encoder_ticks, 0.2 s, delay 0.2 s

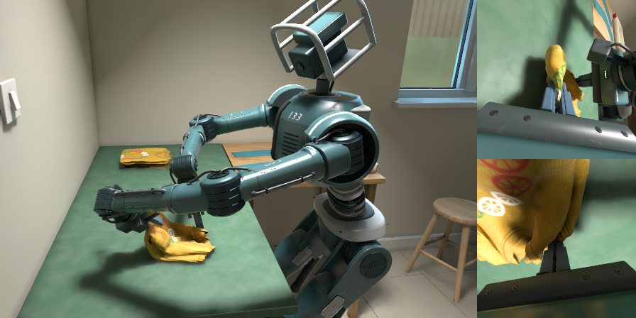R joints 76 13 -93 92 89 -88 77, 374 10 21, -22 -1 -98, 4 -100 1, 3. L joints 79 18 -96 49 139 -87 -62, 501 48 68, -49 -61 -62, -83 12 55, 7. Torso joints 316. Base. Camera 436 1079 616, -15 -93 -33, -99 15 3
2916,2193,991,3090,3056,1052,2924,3,2944,2257,957,2602,3634,1054,1345,7,316,0,0,2048

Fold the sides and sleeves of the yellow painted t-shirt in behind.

2925,2179,981,3079,3066,1060,2927,3,2945,2257,957,2603,3634,1053,1346,5,316,0,0,2048
